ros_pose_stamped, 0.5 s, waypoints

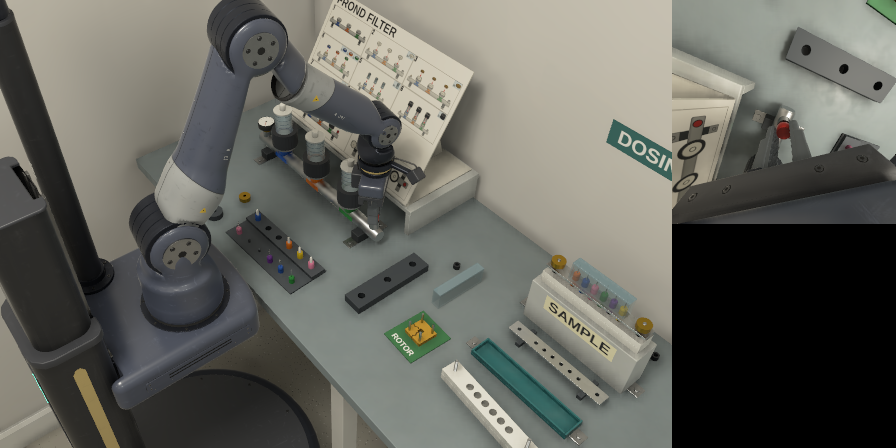R 461 -63 879, 0 -1 -100, -76 -65 1, 18. Base. Camera -232 -850 1892, 43 57 -70, 79 -61 -1
pose: {position: {x: 0.4612, y: -0.0627, z: 0.8792}, orientation: {x: 0.908, y: -0.419, z: 0.002, w: 0.004}}
gripper: {position: 0.0183}
base: {forward: 0.0000, left: 0.0000, turn_left: 0.000}

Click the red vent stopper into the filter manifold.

pose: {position: {x: 0.4602, y: -0.0621, z: 0.8675}, orientation: {x: 0.905, y: -0.426, z: -0.001, w: 0.002}}
gripper: {position: 0.0090}
base: {forward: 0.0002, left: 0.0000, turn_left: 0.000}
